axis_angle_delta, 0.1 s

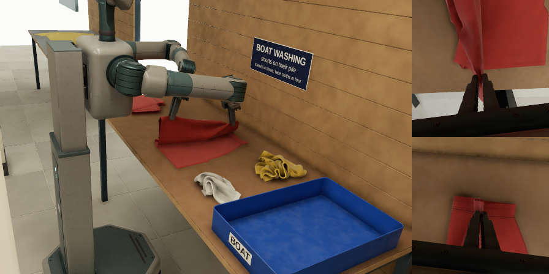R 744 47 893, 31 13 -94, 0 -99 -14, 5. L 375 47 973, -20 14 -97, 0 -99 -14, 10. Base. Camera -348 -1490 1611, 47 79 -40, 87 -49 8

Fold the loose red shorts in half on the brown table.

right position: 0.0 -0.5 -0.3; rotation: 1.00 0.01 0.00 3.2; gripper: 0.0
left position: 0.0 -1.8 -0.6; rotation: 0.87 -0.44 -0.20 2.5; gripper: 0.6
base: 0.0 0.0 0.0
